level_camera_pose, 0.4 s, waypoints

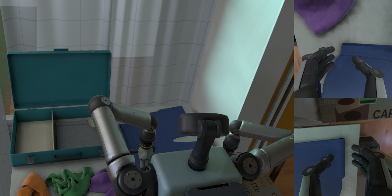R 567 1268 1125, 1 100 0, 27 0 -96, 45, tips 0 -32 145, 23 31 146, 0 31 146, -23 31 146. L 140 1265 1113, 1 100 0, -28 0 96, 44, tips 0 32 145, 23 -30 147, 0 -30 147, -23 -30 147. Base. Camera 1320, 8 59 80, 99 -13 0
R642817531501600500527500404045t500500500i500500500m500500500r500500500 L535816528501600500472500596044t500500500i500500500m500500500r500500500 B500500500

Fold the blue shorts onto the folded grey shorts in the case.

R643819531501600500528500404045t500501499i500499500m500499500r500499500 L535817528501600500471500596045t500501500i500499500m500499500r500499500
